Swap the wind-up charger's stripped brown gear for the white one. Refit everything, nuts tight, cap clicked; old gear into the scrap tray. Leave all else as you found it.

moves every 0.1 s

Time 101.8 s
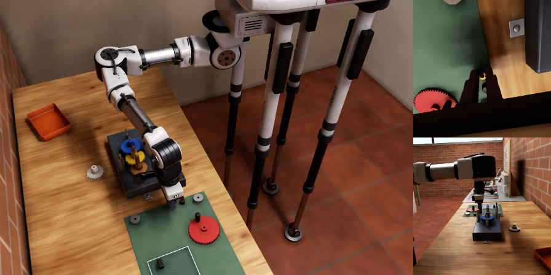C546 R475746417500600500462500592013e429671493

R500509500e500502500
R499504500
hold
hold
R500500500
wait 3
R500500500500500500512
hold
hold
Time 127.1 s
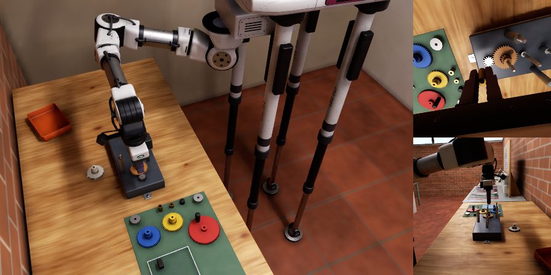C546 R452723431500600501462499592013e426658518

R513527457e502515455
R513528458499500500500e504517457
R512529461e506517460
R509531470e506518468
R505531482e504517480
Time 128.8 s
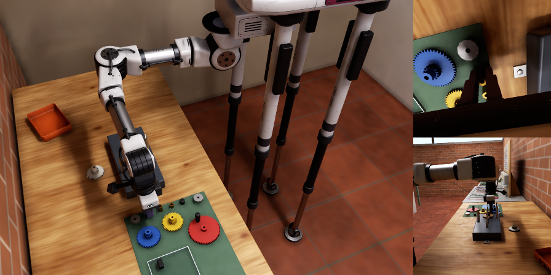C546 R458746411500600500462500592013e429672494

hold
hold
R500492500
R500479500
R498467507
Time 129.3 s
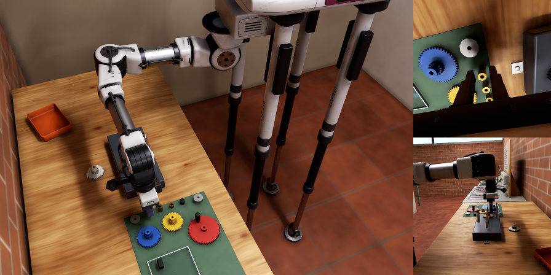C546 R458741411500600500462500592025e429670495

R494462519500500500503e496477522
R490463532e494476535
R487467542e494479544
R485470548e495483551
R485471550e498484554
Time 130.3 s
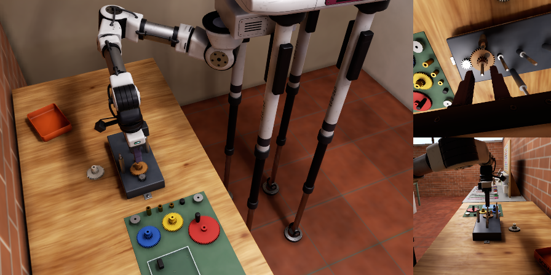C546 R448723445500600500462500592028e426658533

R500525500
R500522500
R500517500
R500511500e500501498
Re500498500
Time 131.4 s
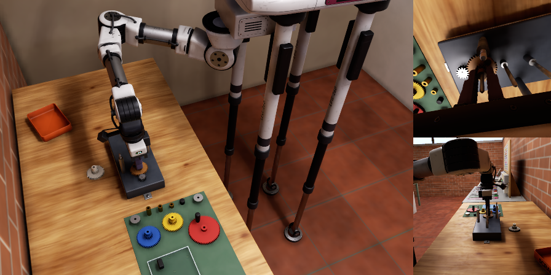C546 R448732445500600500462500592015e426663532

hold
hold
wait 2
R500489500
R500477500
R500471500
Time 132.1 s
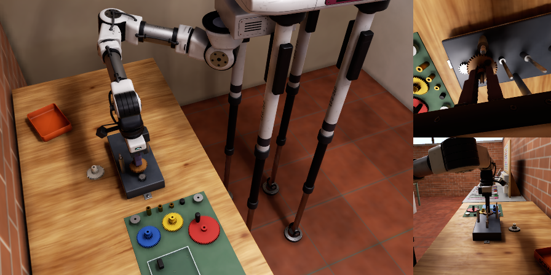C546 R448726445500600500462500592015e426661532

R500471500
R500471500
R499471501e504484503
R494470504
R486472509
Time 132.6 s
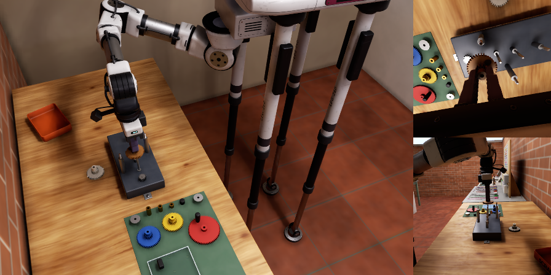C546 R447712446500600500462500592015e428654534

R473482518
R461495527
R456504531e506507534
R455508531e507507532
R456510530e507508528
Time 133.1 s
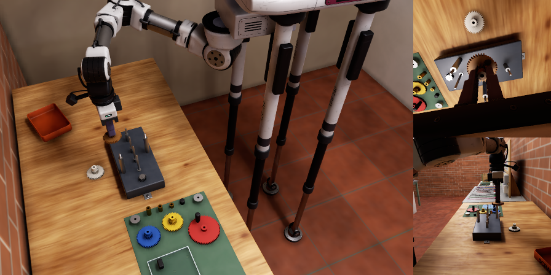C546 R426710460501600500462501592015e430655549

R455511530
R456511530
R456511531
R456511531e506508517
R456511530e505506513
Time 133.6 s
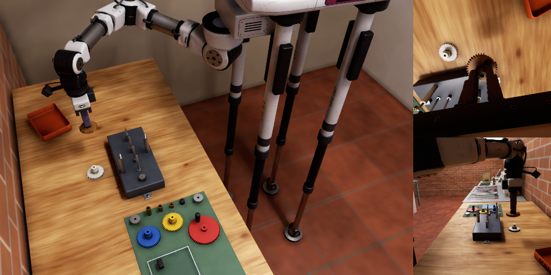C546 R403716477501600500462501592015e434662560

R456511530e504507511
R456512530e502508507
R456511530
R456511530
R456512530
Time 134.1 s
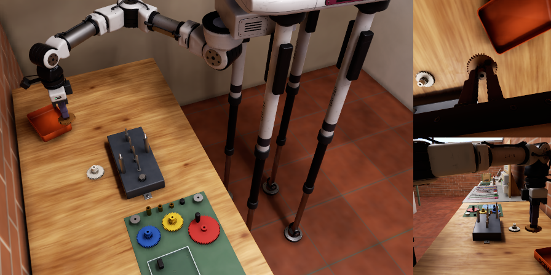C546 R380722493501600500462501592015e435666564

R456512530
R456512529e496505493
R459513527
R470516520
R482519512
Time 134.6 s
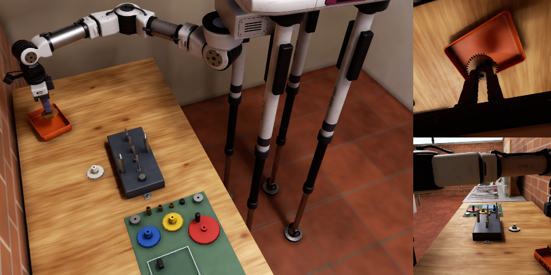C546 R361729506501600500462500592015e433671561

R492513504
hold
hold
hold
R500510500
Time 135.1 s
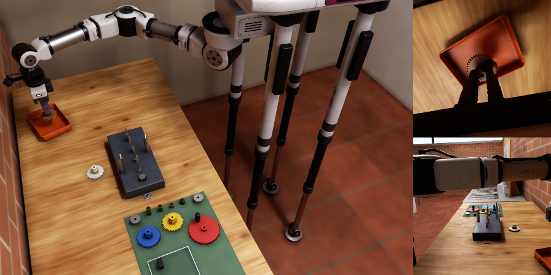C546 R360731507500600500462500592015e432673560

R499520500
R499524500
R500520500e500506501
R500515500e500503500
R500511500e500503500
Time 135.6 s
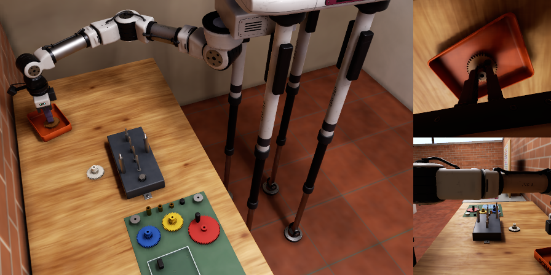C546 R359742507500600500462500592015e432677560

hold
hold
hold
R500500500
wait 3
R500501500500500500512
hold
hold
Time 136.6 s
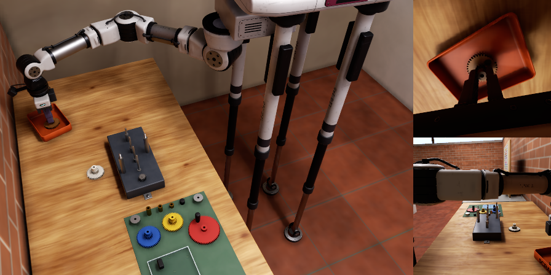C546 R359742507500600500462500592015e432677560

hold
R500500500
hold
hold
R500495500
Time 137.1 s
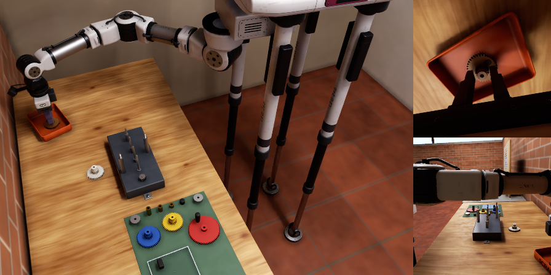C546 R359742507500600500462500592027e432677560

R501489500
R508483492
R518479481
R527484470e501489501
R532492464e499491497
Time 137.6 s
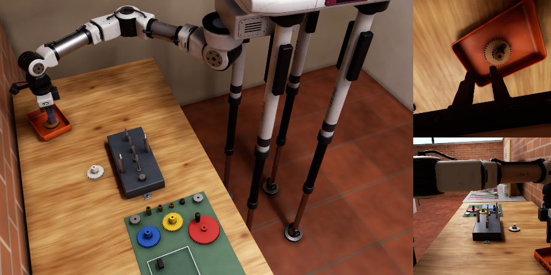C546 R368734498500600500462500592027e432673561

R535497460e497495493
R536498460e496498491
R536497460e496496490
R536497461
R536498461
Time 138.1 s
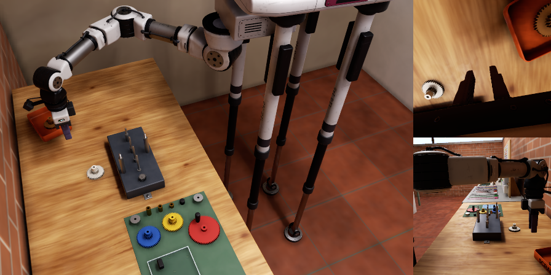C546 R386733477500600500462500592027e431671556

R535497460
R536497460e493497479
R536497460e493494476
R535498461
R534500462
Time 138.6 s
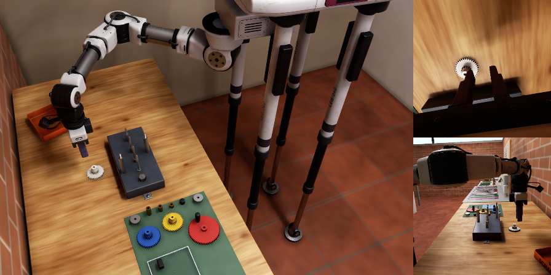C546 R405731456500600500462500592027e427670545

R527506471
R517513481
R508512491
hold
hold
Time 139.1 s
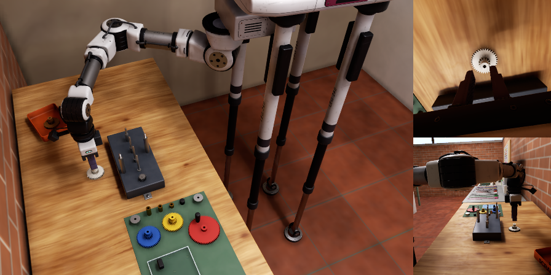C546 R411735449500600500462500592027e425672538

hold
R498509502e500501502
R497518503
R498520503
R499516502
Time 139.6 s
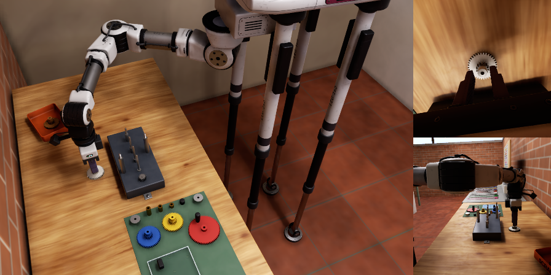C546 R410741450500600500462500592027e425675538

R499509501
hold
hold
R500500500500500500473
hold
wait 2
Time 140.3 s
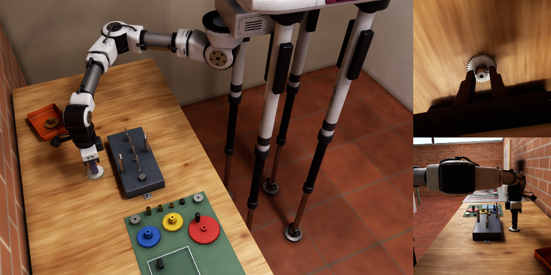C546 R410743450500600500462500592017e425676539

hold
hold
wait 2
R502485499
R506469499e501482502
R514457499e501477501
